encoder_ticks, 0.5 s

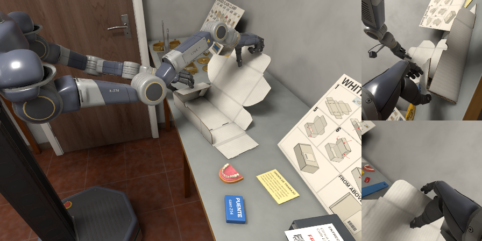R joints -1 81 -11 29 2 -47 11, 845 -161 207, 44 -1 -90, 90 -2 44, 89, tips 15 -5 125, 24 99 126, 7 99 126, -10 40 66, -22 39 59. L joints 22 54 -81 94 -5 -47 34, 596 -51 80, 69 -3 -72, -53 67 -53, 61, tips 15 -9 124, 21 -85 125, 4 -85 125, -13 -85 122, -28 -87 109. Torso joints 534. Base. Camera 163 -815 598, 37 69 -62, 87 -49 -3
2035,2970,1921,2376,2066,1517,2170,89,15,-5,125,24,99,126,7,99,126,-10,40,66,-22,39,59,2294,2665,1125,3123,1994,1508,2430,61,15,-9,124,21,-85,125,4,-85,125,-13,-85,122,-28,-87,109,534,0,0,2048

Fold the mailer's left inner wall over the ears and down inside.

2056,2879,1914,2593,2067,1389,2177,89,15,-5,125,24,99,126,7,99,126,-10,40,66,-21,40,59,2293,2662,1124,3120,1992,1505,2431,59,15,-8,125,22,-80,125,4,-85,126,-13,-86,122,-28,-88,109,535,0,0,2048
